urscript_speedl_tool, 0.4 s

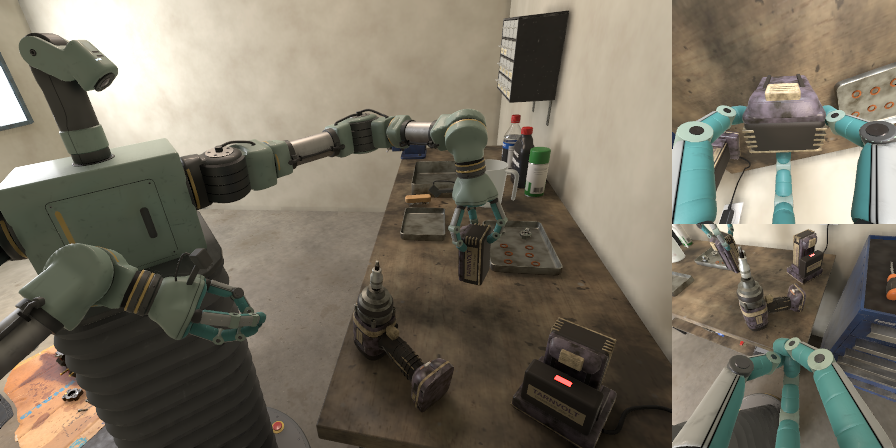R -171 382 428, 80 59 14, -19 47 -86, 3, tips 0 -3 144, 11 -11 145, 7 6 138. L 282 428 707, 16 98 -12, 12 10 99, 64, tips 0 51 146, 43 -25 146, -17 -10 145. Camera 596, -5 45 89, 99 11 0

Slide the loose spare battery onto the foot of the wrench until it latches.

speedl(in_tool([0.001, 0.002, 0.001, 0.00, 0.00, 0.00]), a=5) # right
rq_move(255) # right
set_thumb([0.000, 0.000, 0.000]) # right
set_index([0.000, 0.000, 0.000]) # right
set_middle([0.000, 0.000, 0.000]) # right
speedl(in_tool([0.038, -0.248, -0.056, -0.03, 0.12, 0.27]), a=5) # left
rq_move(167) # left
set_thumb([0.000, 0.000, 0.000]) # left
set_index([0.000, 0.000, 0.000]) # left
set_middle([0.000, 0.000, 0.000]) # left
